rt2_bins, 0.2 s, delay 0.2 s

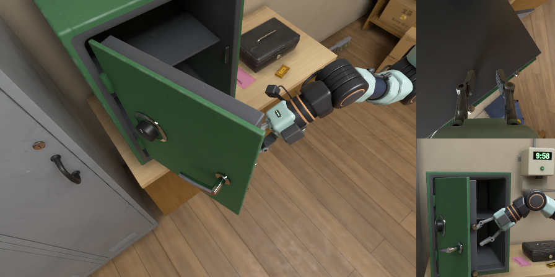R 468 -112 927, 79 -22 -58, -50 33 -80, 44. Camera 675 61 1444, -27 -41 -87, -80 59 -3

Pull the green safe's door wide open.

0 158 139 128 133 130 134 139
